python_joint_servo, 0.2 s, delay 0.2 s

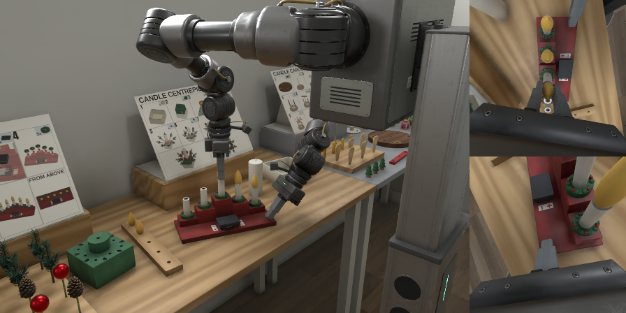R joints 52 12 -125 103 2 -48 73, 326 55 812, 29 55 -78, 88 -48 0, 0. L joints 92 15 -124 106 -57 -7 -134, 452 140 945, 0 0 -100, -74 67 0, 21. Torso joints 881. Base. Camera -339 942 1432, 63 -69 -36, -74 -67 -2
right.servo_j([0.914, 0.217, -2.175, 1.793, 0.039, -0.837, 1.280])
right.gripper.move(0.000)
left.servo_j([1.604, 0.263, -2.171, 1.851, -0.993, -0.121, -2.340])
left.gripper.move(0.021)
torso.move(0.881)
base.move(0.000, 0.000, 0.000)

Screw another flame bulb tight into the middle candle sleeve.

right.servo_j([0.911, 0.214, -2.174, 1.782, 0.029, -0.833, 1.286])
left.servo_j([1.604, 0.269, -2.171, 1.857, -0.988, -0.130, -2.343])
left.gripper.move(0.036)
